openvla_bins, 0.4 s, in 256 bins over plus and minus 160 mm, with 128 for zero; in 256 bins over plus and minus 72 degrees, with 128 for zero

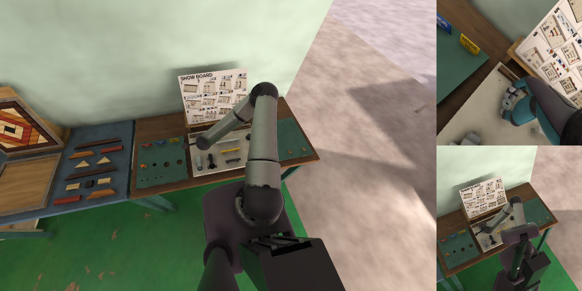R -108 -5 975, 3 49 87, -24 -84 48, 24, tips 16 27 124, 24 66 125, 6 66 126, -10 43 56, -21 41 51. Base. Head -12 60. Camera 1753, 0 -50 -87

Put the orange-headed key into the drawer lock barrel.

128 128 127 128 128 128 105 128 123 128 128 133 128 128 133 128 128 126 132 128 127 132 128 128 128 128 128
